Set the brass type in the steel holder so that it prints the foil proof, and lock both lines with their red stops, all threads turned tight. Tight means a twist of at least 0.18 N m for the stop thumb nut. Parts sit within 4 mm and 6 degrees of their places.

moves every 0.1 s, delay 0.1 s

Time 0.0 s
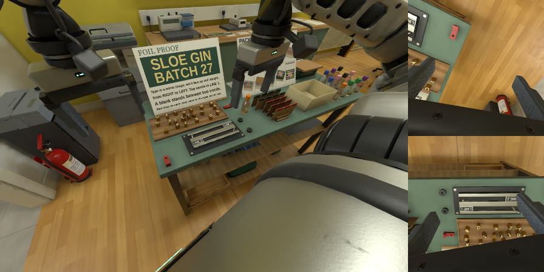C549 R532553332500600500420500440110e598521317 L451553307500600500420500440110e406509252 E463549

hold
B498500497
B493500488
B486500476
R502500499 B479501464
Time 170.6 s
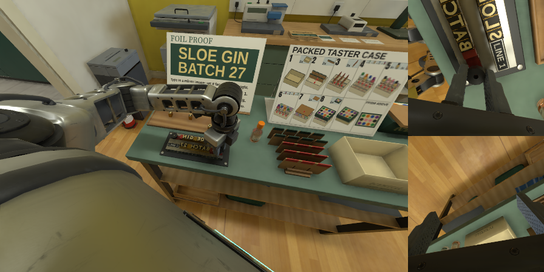C553 R604551231500600500416500554110e614519164 L515602308500600500570500571024e446557325 E531552

L500505500
hold
hold
L500501500500524500500
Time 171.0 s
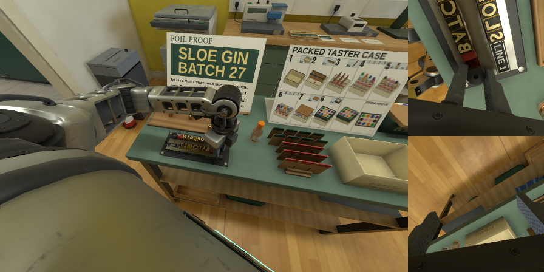C553 R604551231500600500416500554110e614519164 L515604309500600500570500571024e445558325 E531552

L500501500500547500500
L500501500500555500500
L500501500500556500500
L500501500500556500500
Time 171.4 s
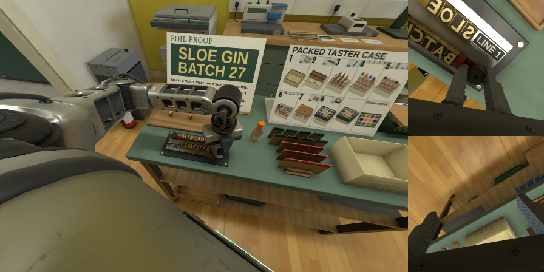C553 R604551231500600500416500554110e614519164 L515604309500600500599500513024e445556326 E531552

L500501500500556500500
L500501500500556500500
L500501500500556500500e501488504
L500501499500556500500
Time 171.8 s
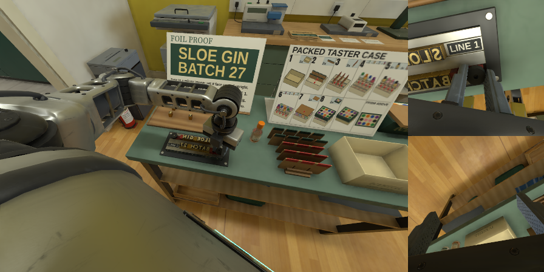C553 R604551231500600500416500554110e614519164 L515604309500600500575500434024e446552328 E531552

L500501499500556500500
L500501499500556500500
L500501499500556500500
L500501499500556500500
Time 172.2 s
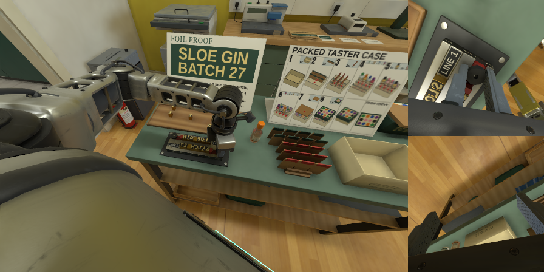C553 R604551231500600500416500554110e614519164 L515604308500600500500500400024e446548329 E531552

L500501499500556500500
L499501499500556500500
L499501500500557500500
L499501500500557500500
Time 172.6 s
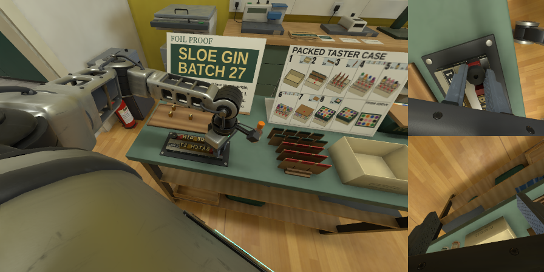C553 R604551231500600500416500554110e614519164 L515604308500600500424500434024e447545330 E531552

L499501500500556500500e501491502
L499501500500556500500
L499501500500556500500
L499501500500556500500
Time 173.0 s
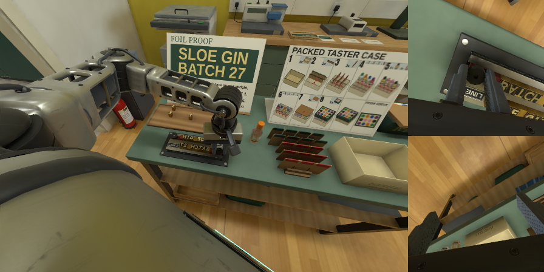C553 R604551232500600500416500554110e614519164 L515604308500600500401500514024e447542331 E531552

L499501500500556500500
L499501500500556500500
L500501500500556500500
L500501500500556500500e501491502
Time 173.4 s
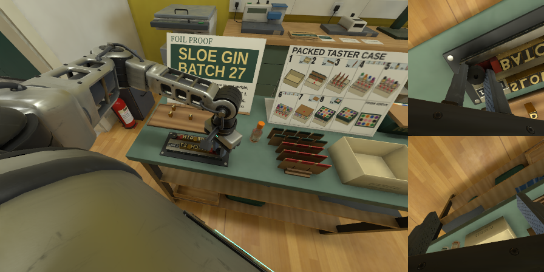C553 R604551231500600500416500554110e614519164 L515604308500600500445500584024e447539331 E531552

L500501500500552500500
L500501500500533500500
hold
hold
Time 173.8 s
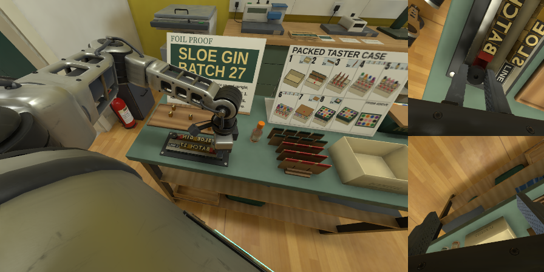C553 R604551231500600500416500554110e614519164 L515604308500600500503500600024e448536332 E531552

L500501500500500500500
hold
L500501500500500500510
L500501500500499500506
L500501500
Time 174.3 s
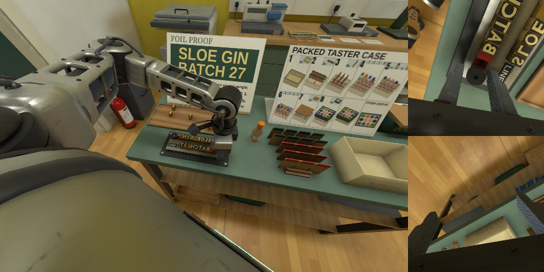C553 R604551232500600500416500554110e614519164 L515605308500600500504500600034e448536332 E531552

hold
L500499500
L500495500
L501492500500496500500
L501495500500478500500
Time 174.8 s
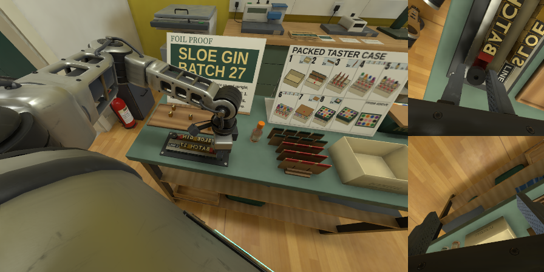C553 R604551231500600500416500554110e614519164 L515604308500600500503500600030e448536332 E531552

L500498500500458500500
L500500500500448500500
L500500500500446500500
L500500501500447500500
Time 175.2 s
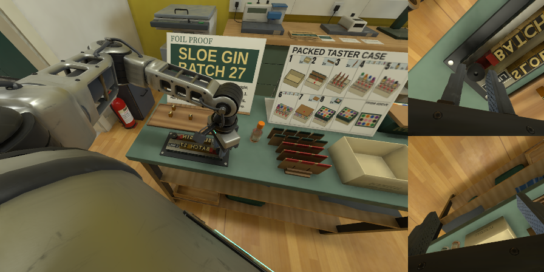C553 R604551231500600500416500554110e614519164 L515602308500600500452500587030e447537331 E531552

L500500500500447500500
L500500500500446500500e500504499
L500500500500446500500
L500500500500447500500
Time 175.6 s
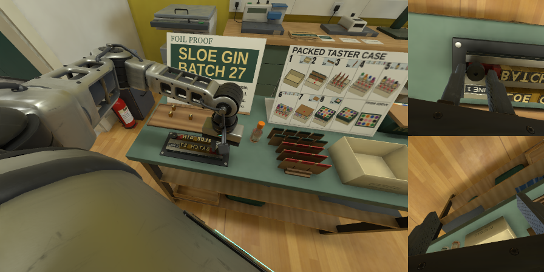C553 R604551231500600500416500554110e614519164 L515602308500600500403500525030e447540331 E531552

L500500500500447500500
L500501500500446500500
L500500500500446499500e499503499
L500500500500447499500
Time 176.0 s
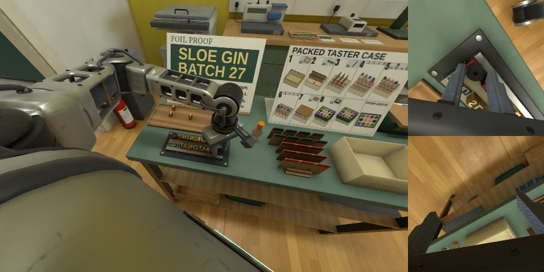C553 R604551231500600500416500554110e614519164 L515603308500600500416500446030e447543330 E531552

L500500500500447500500
L500500500500447500500
L500500500500447500500
L500500500500446500500
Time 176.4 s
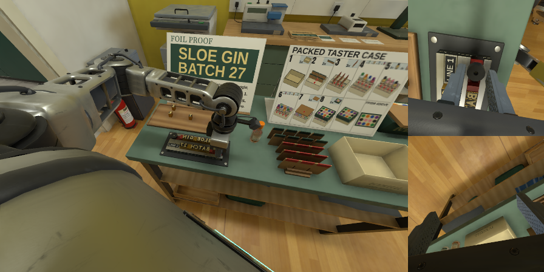C553 R604551231500600500416500554110e614519164 L515602308500600500481500402030e446545330 E531552

L500501500500450500500
L500504500500469500500
L500505500500489500470
L500504500
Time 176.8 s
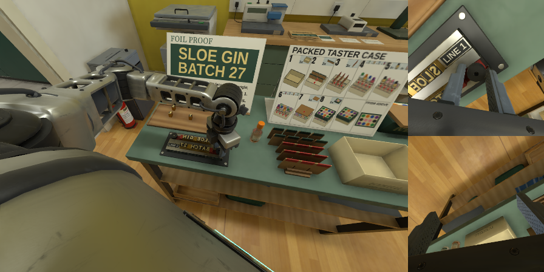C553 R604551231500600500416500554110e614519164 L515603308500600500546500411030e446548329 E531552

hold
hold
L500501500500504500500
L500501500500524500500
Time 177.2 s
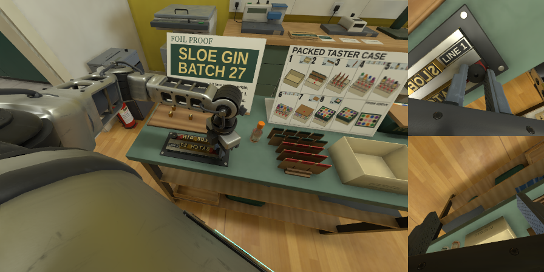C553 R604551232500600500416500554110e614519164 L515604308500600500548500412024e446548329 E531552

L500501500500545500500
L500501500500554500500
L500501500500555500500e502489503
L500502500500555500500
